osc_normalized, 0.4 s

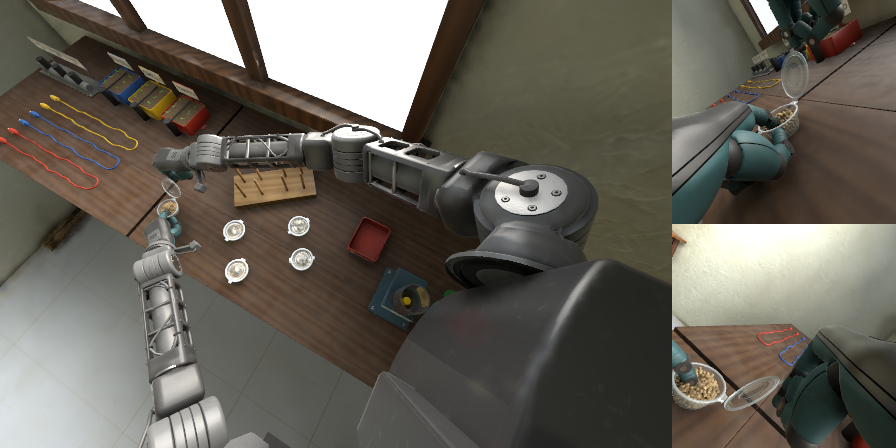R 793 -171 69, 41 13 -90, 86 28 43, 0, tips 21 44 80, 17 46 124, 6 44 74, -10 40 66. L 730 -46 -14, 26 -22 -94, -88 35 -32, 0, tips 33 -78 95, 29 -112 120, 6 -40 64, -10 -38 59. Base. Camera 187 -49 696, 17 -32 -93, -88 -47 0

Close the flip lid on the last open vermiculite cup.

[-0.041, 0.296, 0.063, 0.000, 0.000, 0.000, 1.00, 0.000, 0.000, 0.000, 0.000, 0.000, 0.000, 0.000, 0.000, 0.000, 0.000, 0.000, 0.000, 0.000, 0.000, 0.000, 0.000, 0.000, 0.000, 1.00, 0.000, 0.000, 0.000, 0.001, 0.004, 0.006, 0.000, 0.000, 0.000, 0.000, 0.000, 0.000, 0.000, 0.000, 0.000]
